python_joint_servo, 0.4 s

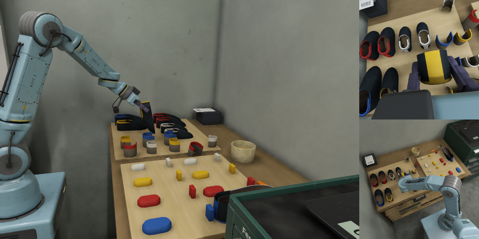R joints -20 15 23 115 -90 43 91, 525 252 157, 76 -3 -65, -2 -100 3, 50. Torso joints 343. Camera 357 -820 416, 29 92 -28, 96 -29 3
arm.servo_j([-0.343, 0.263, 0.400, 2.013, -1.568, 0.751, 1.581])
arm.gripper.move(0.050)
torso.move(0.343)

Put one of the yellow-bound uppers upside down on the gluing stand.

arm.servo_j([-0.237, 0.320, 0.539, 2.062, -1.256, 0.739, 1.381])
arm.gripper.move(0.048)
